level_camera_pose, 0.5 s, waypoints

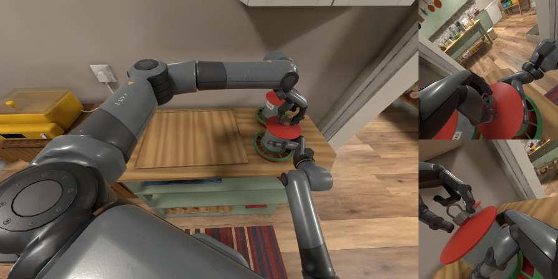R 307 460 414, -58 26 77, 80 0 60, 96, tips 17 -15 121, 29 107 123, 6 101 125, -17 100 122. L 301 371 416, 0 100 0, -100 0 3, 34, tips 17 -21 124, 26 -72 125, 6 -72 124, -13 -40 65. Base. Head 25 49. Camera 1312, 0 76 65, 100 0 0
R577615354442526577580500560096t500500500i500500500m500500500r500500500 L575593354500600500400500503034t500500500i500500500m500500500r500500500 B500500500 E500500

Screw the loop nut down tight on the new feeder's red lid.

R577616354442526577580500560087t497514502i500480505m501495500r500496501 L576593354500600498440499420034r500500501
